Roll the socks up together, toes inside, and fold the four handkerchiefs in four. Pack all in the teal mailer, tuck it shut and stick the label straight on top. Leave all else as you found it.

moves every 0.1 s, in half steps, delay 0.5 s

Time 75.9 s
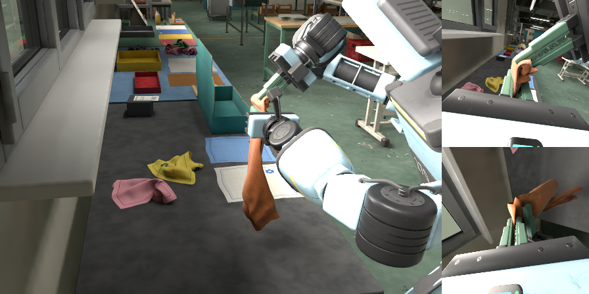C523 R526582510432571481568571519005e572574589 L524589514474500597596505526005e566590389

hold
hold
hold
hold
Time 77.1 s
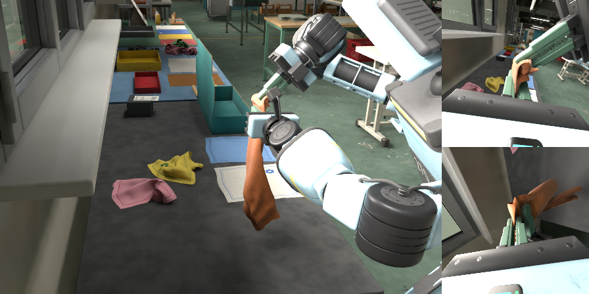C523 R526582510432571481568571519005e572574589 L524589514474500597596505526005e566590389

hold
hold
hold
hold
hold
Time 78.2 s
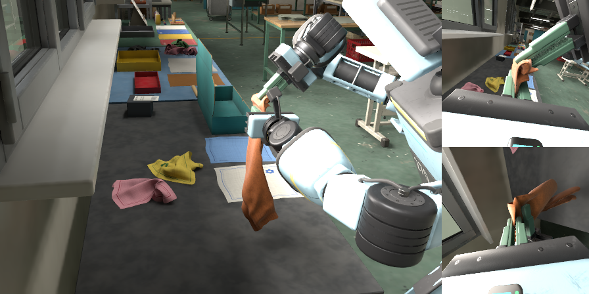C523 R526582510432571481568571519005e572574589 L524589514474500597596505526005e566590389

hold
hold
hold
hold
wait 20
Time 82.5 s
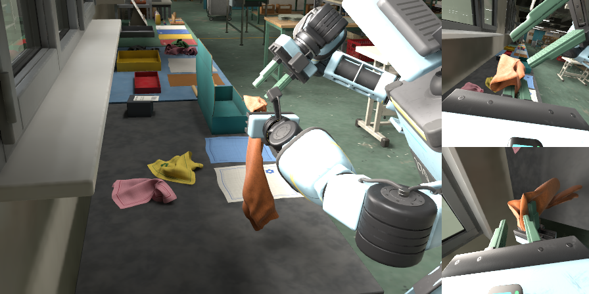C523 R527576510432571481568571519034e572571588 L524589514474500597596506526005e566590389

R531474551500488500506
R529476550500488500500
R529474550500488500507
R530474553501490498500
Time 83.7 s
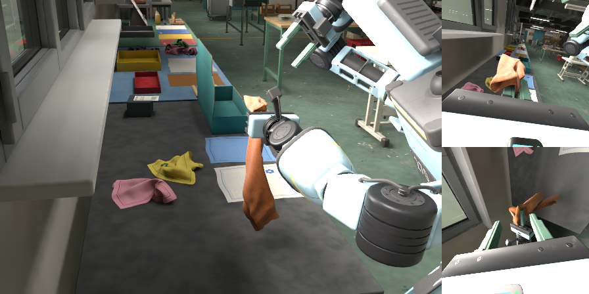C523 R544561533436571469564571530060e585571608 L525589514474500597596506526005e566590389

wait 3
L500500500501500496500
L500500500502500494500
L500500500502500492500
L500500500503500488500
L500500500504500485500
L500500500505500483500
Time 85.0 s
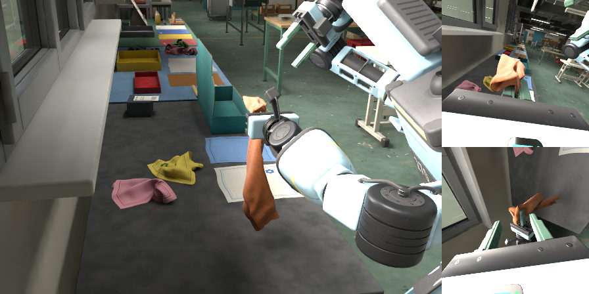C523 R544561533436571469564571530060e585571608 L524589514474500597597498526005e566590389

L500500500509500469500
L500500500510500465500
L500500500509500463500
L500500500509500463500
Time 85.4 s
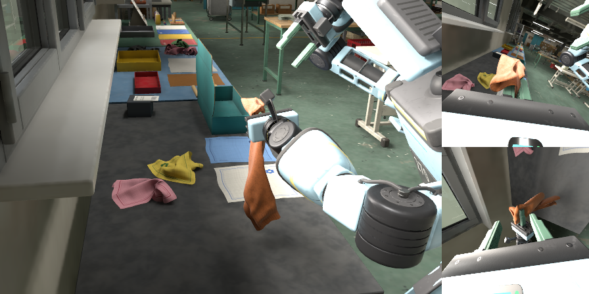C523 R544561533436571469564571530060e585571608 L524589514474500597595484526005e566590389

L500498500511500462500
L500500500512500458500
L500500500511500455500
L500500500512500453500
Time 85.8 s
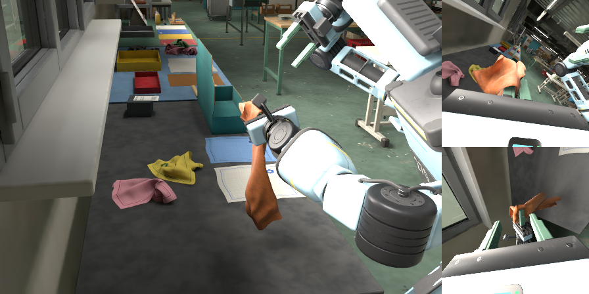C523 R544561533436571469564571530060e585571608 L524589514474500597589461524005e566590389

L500500500514500452500
L500500500515500450500
L500500500513500448500
L500500500513500448500
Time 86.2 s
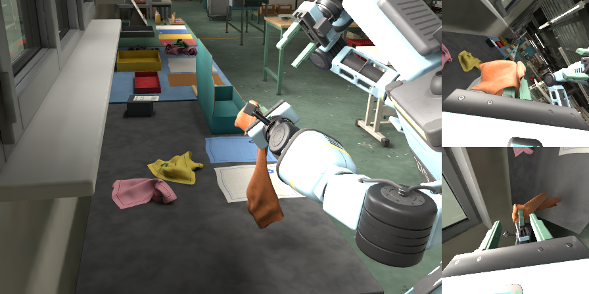C523 R544561533436571469564571530060e585571608 L524589514474500597570431519005e566589389

L502500501514500446500
L500500500516500444500
L500500500517500442500
L500500500515500442500
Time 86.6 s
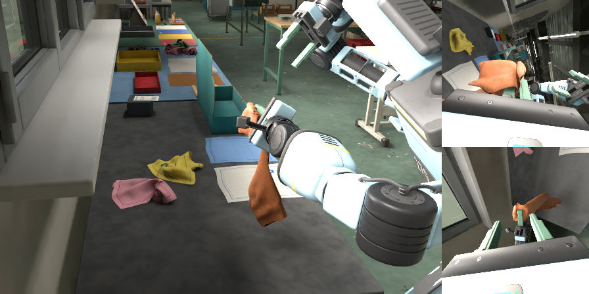C523 R544561533436571469564571530060e585571608 L524589514474500597545411512005e566590389

L500500500515500442500
L500500500515500440500
L500500500515500440500
L500500500515498440500
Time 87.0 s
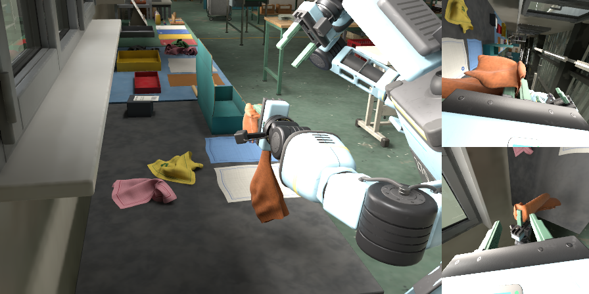C523 R544561533436571469564571530060e585571608 L524589514474500597500400500005e566591389

L500498500518498439500
L500498500518500439500
L498502499516500438500
L498500499516500438500
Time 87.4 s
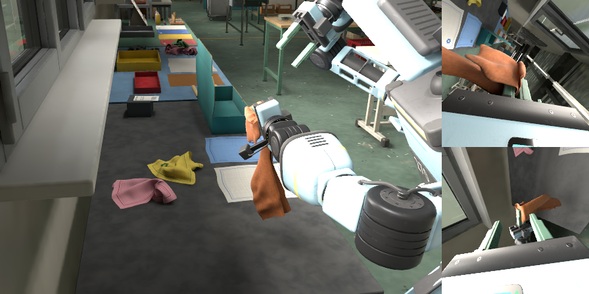C523 R544561533436571469564571530060e585571608 L525589514474500597456411489005e566591389

L500498500516500438500
L502500501516500438500
L500500500517500440500
L500500500517500440500
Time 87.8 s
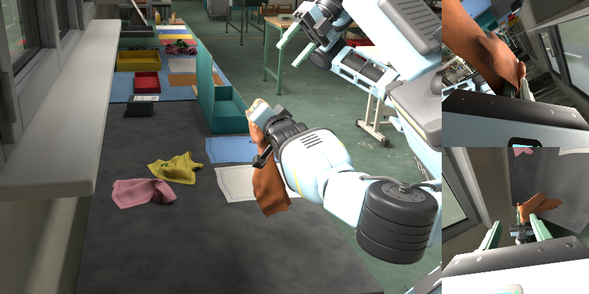C523 R544561533436571469564571530060e585571608 L524589514474500597421442479005e566590389

L500500500515500440500
L500500500515500440500
L500500500515500442500
L500500500514500444500
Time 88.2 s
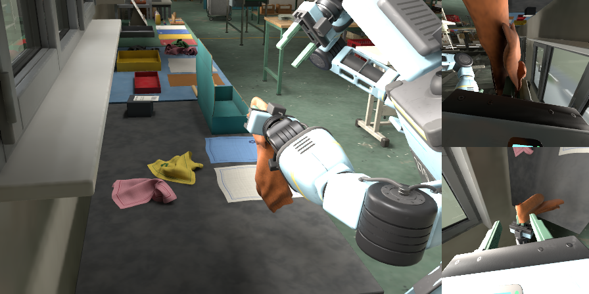C523 R544561533436571469564571530060e585571608 L524589514474500597405481475005e566589389

L500500500514500444500
L500500500514500446500
L500500500516500446500
L500500500515500448500
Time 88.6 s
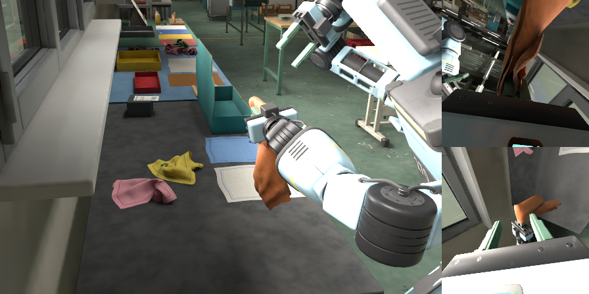C523 R544561533436571469564571530060e585571608 L524589514474500597409534476005e566590389

L500502500513500450500
L500500500512500451500
L500500500512500453500
L500500500511500455500
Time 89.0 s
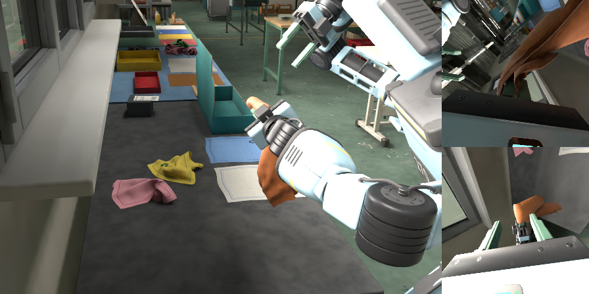C523 R544561533436571469564571530060e585571608 L524589514474500597428566481005e566590389

L500500500510500457500
L500500500512498460500
L500500500511498462500
L500500500510500465500
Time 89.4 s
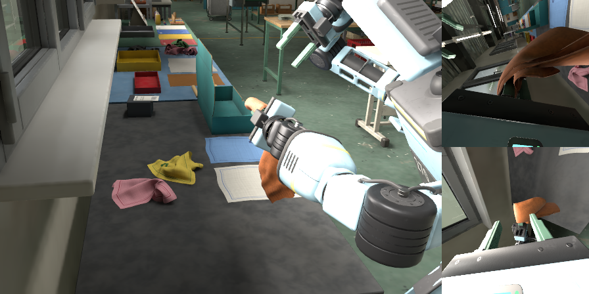C523 R544561533436571469564571530060e585571608 L524589514474500597458590489005e566590389

L500498500508500467500
L500500500507500469500
L502500501508500471500
L500500500508500473500
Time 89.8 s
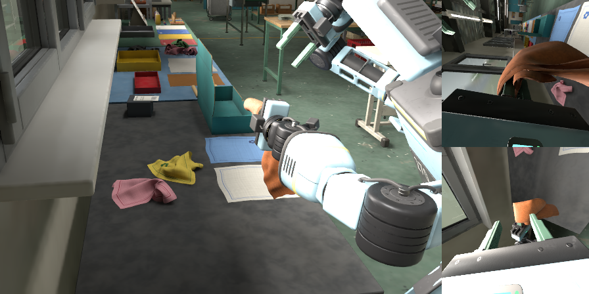C523 R544561533436571469564571530060e585571608 L524589514474500597489599497005e566590389

L500500500507500477500
L500500500506500481500
L500500500505500483500
L500500500504500485500
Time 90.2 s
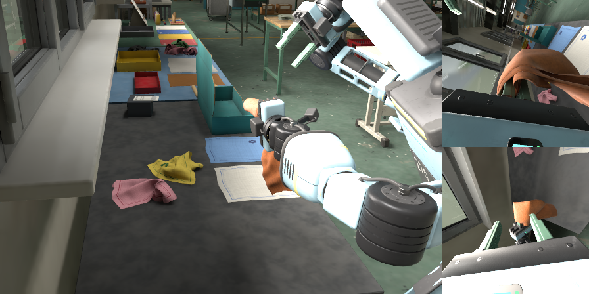C523 R544561533436571469564571530060e585571608 L524589514474500596515599504005e566590389

L500500500504500487500
L500500500501500490500
L500500500500500494500
L500500500501500496500
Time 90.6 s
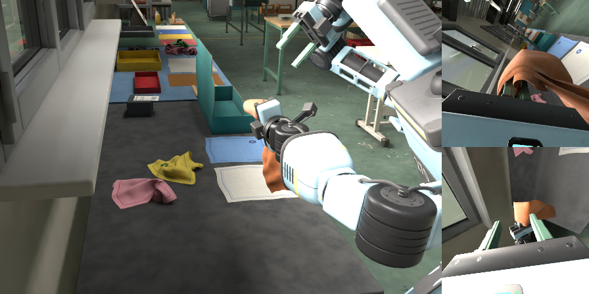C523 R544561533436571469564571530060e585571608 L524589514474500596533594509005e566590389

hold
hold
hold
hold
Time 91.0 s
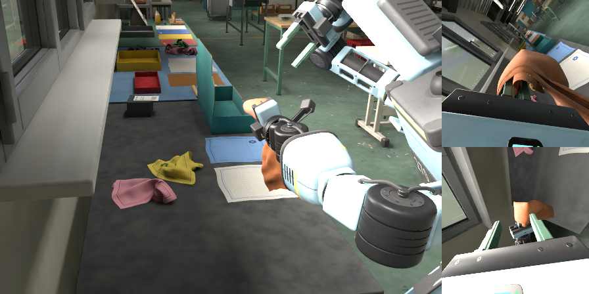C523 R544561533436571469564571530060e585571608 L524589514474500596541590511005e566590389

hold
hold
hold
hold
L500500500500500500510
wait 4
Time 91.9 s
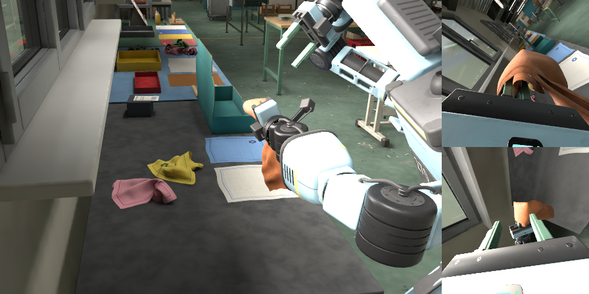C523 R544561533436571469564571530060e585571608 L524589514474500596542590512005e566590389

hold
hold
L500500500500500500495
hold
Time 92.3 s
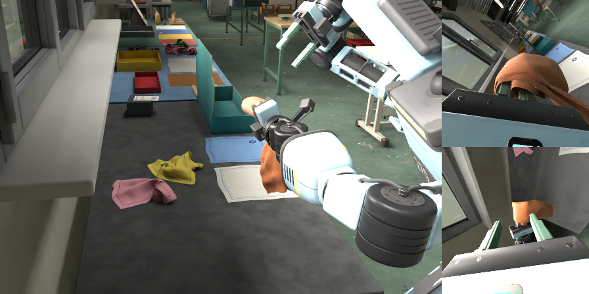C523 R544561533436571469564571530060e585571608 L524589514474500596542590512015e566590389

hold
L500500500500500500505
hold
L500500500500500500504
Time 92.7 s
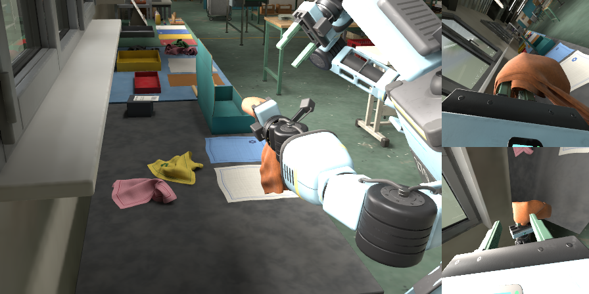C523 R544561533436571469564571530060e585571608 L524589514474500596542590512015e566590389

hold
L500500500500500500505
hold
L500500500500500500504
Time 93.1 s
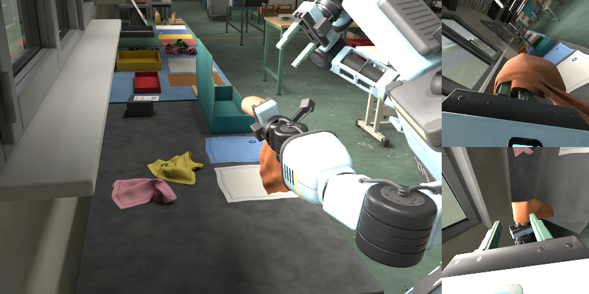C523 R544561533436571469564571530060e585571608 L524589514474500596542590512014e566590389

hold
hold
hold
hold
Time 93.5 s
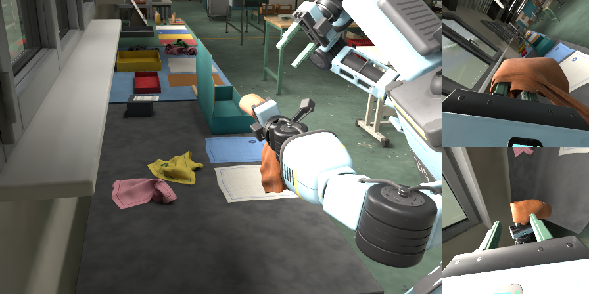C523 R544561533436571469564571530060e585571608 L524589514474500596542590512023e566590389

hold
hold
hold
hold
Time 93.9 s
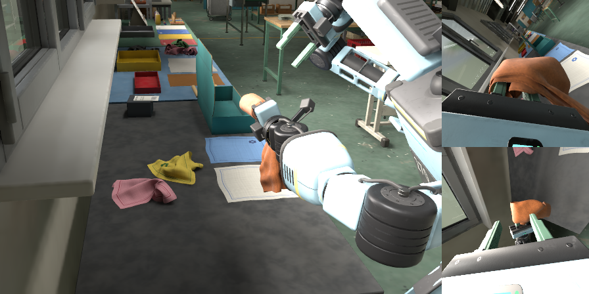C523 R544561533436571469564571530060e585571608 L524589514474500596542590512027e566590389

hold
hold
L500500500501500498500
L500498500502500492500
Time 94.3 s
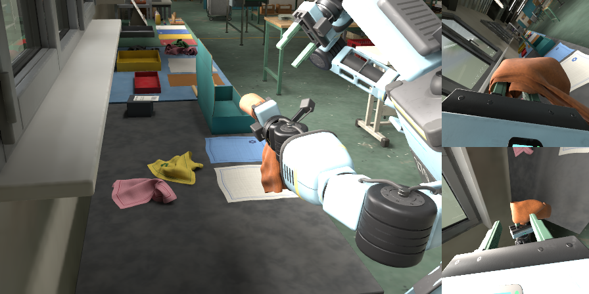C523 R544561533436571469564571530060e585571608 L524589514474500596542590512027e566590389

L500498500506500481500
L500500500509500469500
L498500499513500456500
L498498499516500444500
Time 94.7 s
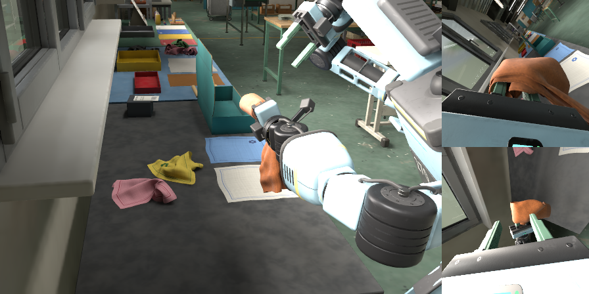C523 R544561533436571469564571530060e585571608 L524589514474500596542590512027e566590389

L498498499518500432500
L500500500520500423500
L500500500525500416500
L498502499524500411500
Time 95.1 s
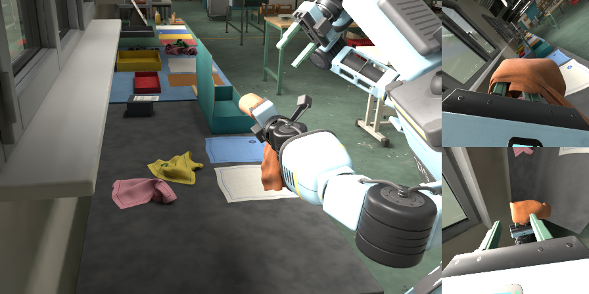C523 R544561533436571469564571530060e585571608 L524589514474500596562577517027e566591389

L498500499525500407500
L500498500526500405500
L502502501526500405500
L502502501525500407500
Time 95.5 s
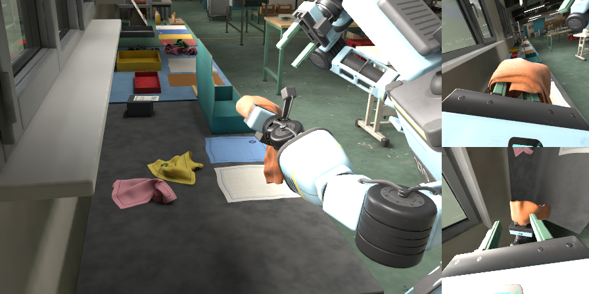C523 R544561533436571469564571530060e585571608 L524589514473499596592528526027e566591389

L502502501524500411500
L502500501522500419500
L502500501521502427500
L502502501518502437500
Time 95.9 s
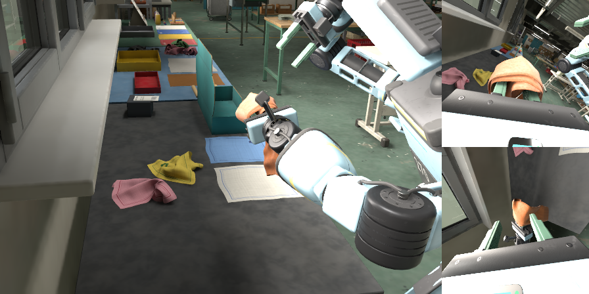C523 R544561533436571469564571530060e585571608 L524589514473500596587456524027e565591389

L500500500513500450500
L502500501509500461500
L502500501508500473500
L502502501504500487500e498498499
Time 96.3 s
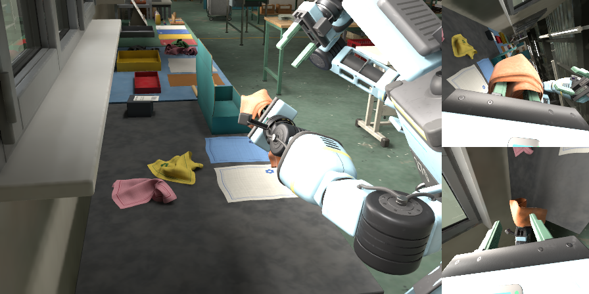C523 R544561533436571469564571530060e585571608 L524589514474500597543411512027e565593389

hold
L500498500
R500500500
hold
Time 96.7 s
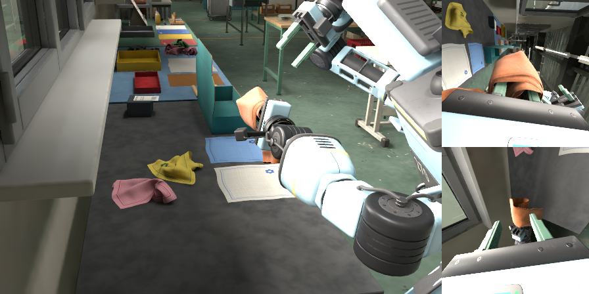C523 R544561533436571469564571530060e585571608 L525589514474500597515401504027e565594389

hold
hold
hold
hold
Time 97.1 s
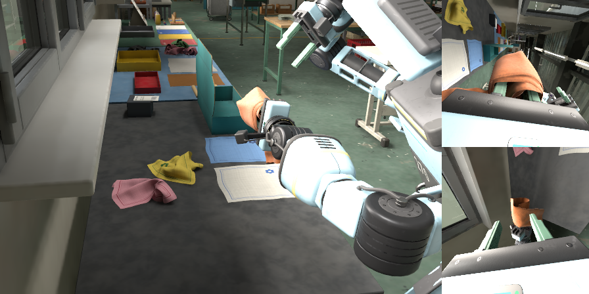C523 R544561533436571469564571530060e585571608 L525589514474500597512401503027e565594389

hold
hold
hold
hold
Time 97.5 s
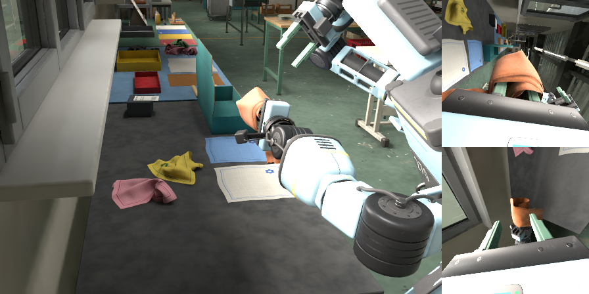C523 R544561533436571469564571530060e585571608 L525589514474500597512401503027e565594389

hold
L500504500499500498500
L499514502495500494500e498480499
L498526501492500491500e501472502
L494536498489498488500e499470502
Re502498499 L491546495486496485500e503460503
Re501500498 L487552488482494482500e505452506
L481554480482492482500
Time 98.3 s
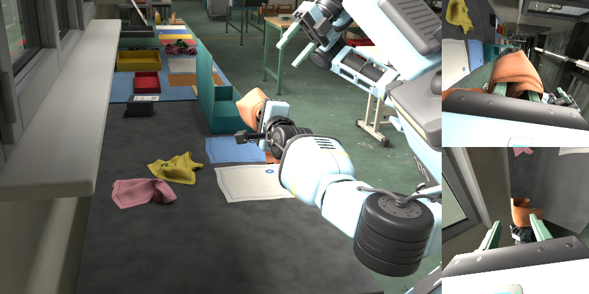C523 R544561533436571469564571530060e585571608 L525591514474502597510401505027e565592389

L475556470480488482500
L472556461480486482500
L470546454484484483500
Re501500498 L469540449486482485500e522394517
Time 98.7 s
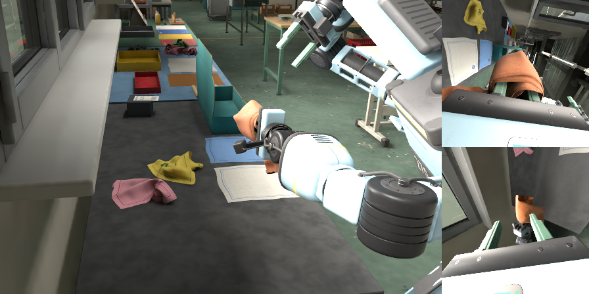C523 R544561533436571470564571530060e585570608 L523598514473512595501401513027e566587390

L470530452487484488500e524380524
L471520450488482490500e520408516
L480516463492488491500e515466504
L491510481495494494500e508488500
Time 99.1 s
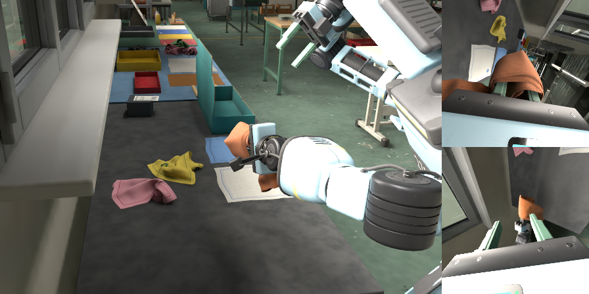C523 R544561533436571469564571530060e585571609 L518610507467529590486404526027e567583388

L494502492
hold
hold
hold
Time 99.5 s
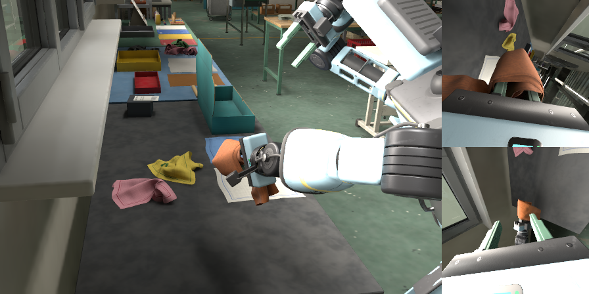C523 R544561533436571469564571530060e585571608 L512616497460539583474408531027e571567390

L500500500
hold
hold
hold
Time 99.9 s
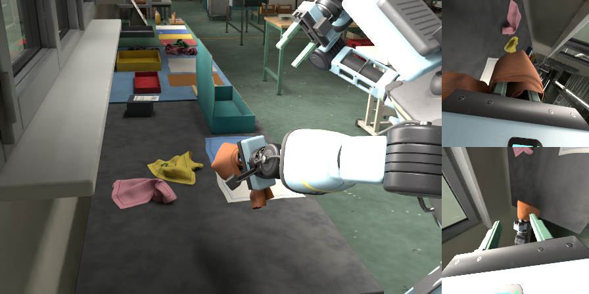C523 R544561533436571469564571530060e585571608 L511617496459541582473409532027e572566390

hold
hold
hold
hold
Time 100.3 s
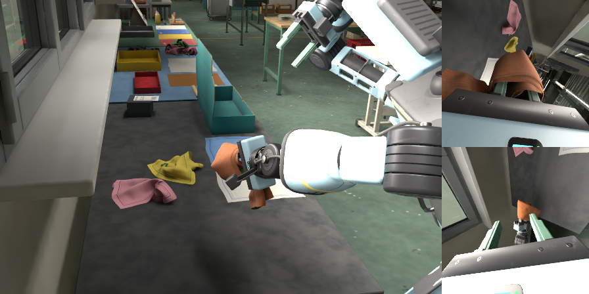C523 R544561533436571469564571530060e585571608 L511617496459541582473409532027e572566390

hold
L498502499504496495500e499492504
L498506499507492483500
L498510499512486472500e497500503
L496514499518480461500e494500505
L496520501521476450500e494508507
L496526499526470441500e493510504
L496526499530466434500
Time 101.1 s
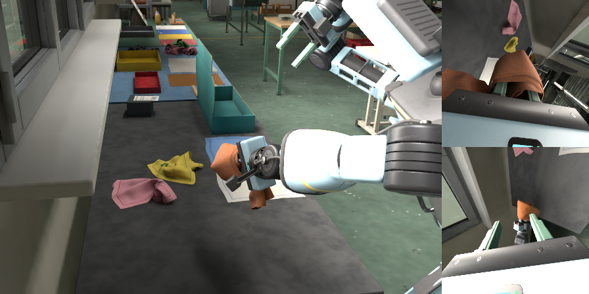C523 R544561533436571469564571530060e585571608 L511618495459541582469410530027e572566390

L496532499529462429500
L496526499532460426500
L498530499532458426500
L497532497532458426500
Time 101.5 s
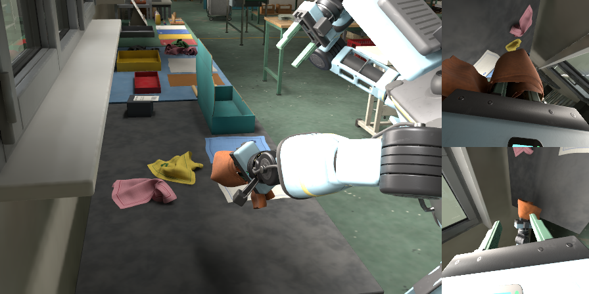C523 R544561533436571469564571530060e585571608 L510621495460543581433426506027e570567391

L496528499531460430500
L499528498528462433500
L499526498524464438500
L498522499521468448500
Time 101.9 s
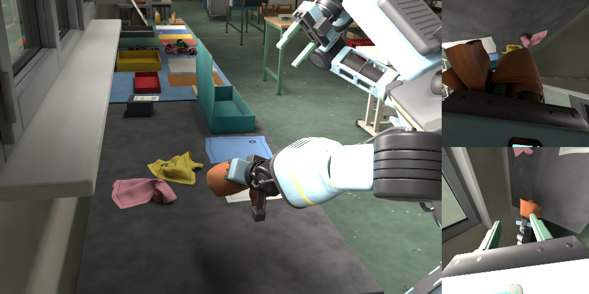C523 R544561533436571469564571530060e585571608 L510627495461545580409468473027e569569392

L500518500518474459500
L500514500513482468500
L502510501508488479500
L500504500503494490500
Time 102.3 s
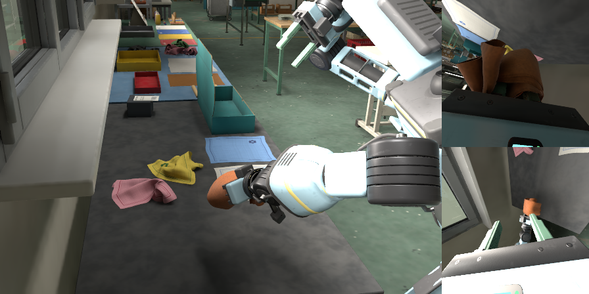C523 R544561533436571469564571530060e585571608 L509634495462548579419524446027e567572394

hold
hold
hold
hold
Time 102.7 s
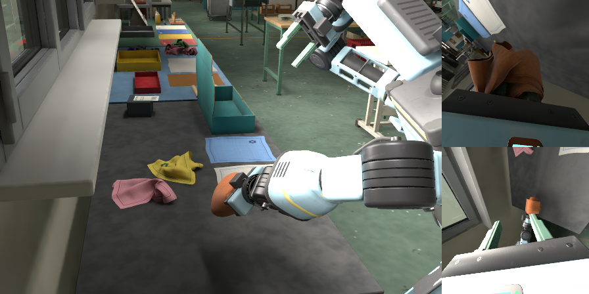C523 R544561533436571469564571530060e585571608 L509638495462550578442553438027e566574395

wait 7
R492524491498498493497 L497508489499502504500
R484548483498496487494 L495518476497506510500
R479558479498496485500 L494522471495506511500
R480556477496496484491 L494520471495506509500
R483554480496496484500 L495520474495508509500
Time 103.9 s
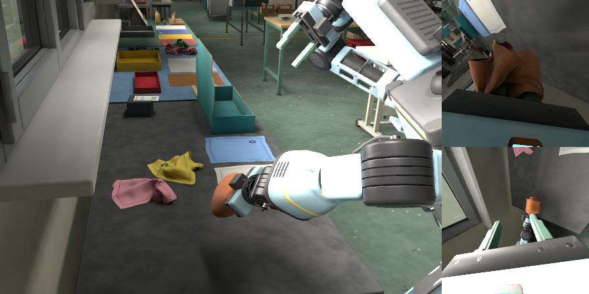C523 R544561533436571469564571530060e585571608 L509638495462550578443553438027e566573395

R483556480496496484497 L494522471495508511500
R481556480496494484500 L494520471495506511500
R481556480496494484497 L493520473495506509500
R483554480498496485500 L493520473495506509500
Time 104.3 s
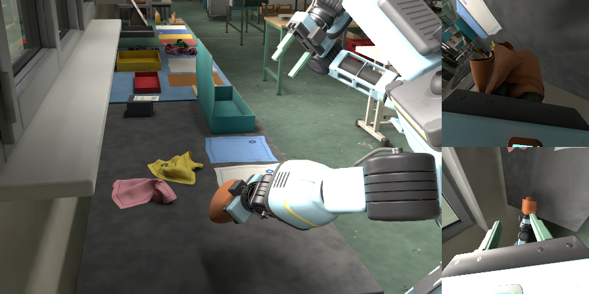C523 R540571529444576467569565531059e581577607 L508641490462550578438548438027e567578390

R483554480498496485497 L494520471495506511500
R481554480496496484500 L496520472495506511500
R483556480497496482497e489528488 L495520474495508509500
R483554480496496484500e489524486 L493520473495508509500
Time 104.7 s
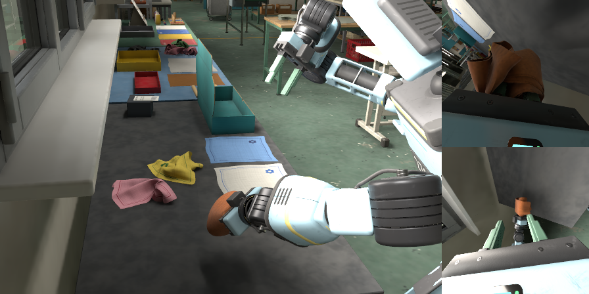C523 R537581525453580463575558531049e579582605 L507645485462550578432541440027e568583386

R481554480496496484497e488528484 L493520473495506509500
R483552478498496485500e489526482 L498518485
R486552477498496485497 L501518496499500502500
R486550477496496486500 L502514501
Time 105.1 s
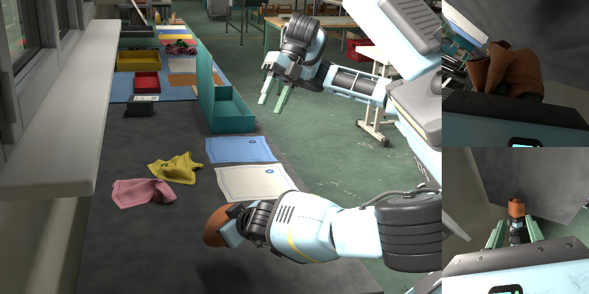C523 R532595521466585460581548533040e575590601 L506650478462550578425533442027e571592381

R483554478496496486497 L502518501
R484550477498496487500 L502516501
R486550477498496485497 L502514501
R486550477498496485500 L504516501
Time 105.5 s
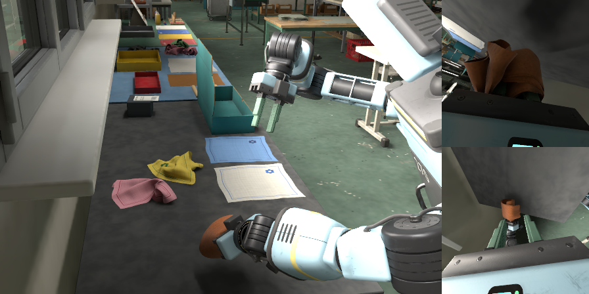C523 R529605517476587457585540534037e573595599 L505654474462550578422528444027e573596379

R486552477498496487497 L504518501
R484550477496496486500 L501516502
R486550477496496486497 L502516501
R486548477498498487500 L507514504
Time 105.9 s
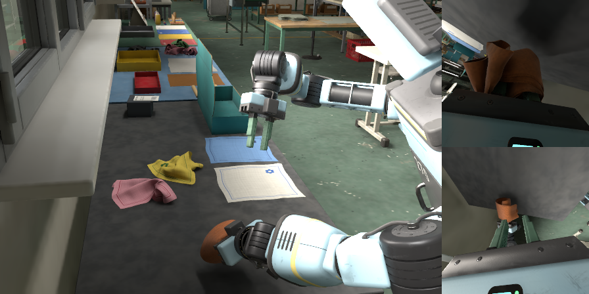C523 R525617511489588454588530536028e570602592 L505658474462550578422527444027e573599379

R486548477498498487497 L511514505
R486546477498496487500 L515516506
R483546478498496487496 L515518506
R484544477498496487500 L515516506
